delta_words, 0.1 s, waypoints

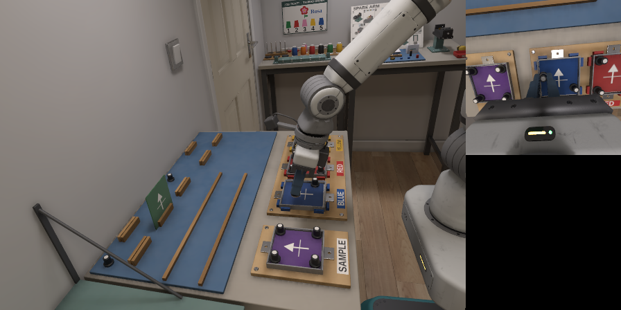R 89 440 607, -24 97 7, 26 0 97, 13. Base. Camera 506, -7 48 87, 99 13 0

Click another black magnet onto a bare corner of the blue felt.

R right 36 down 2 near 10 tipright 1 close 13 B501500500
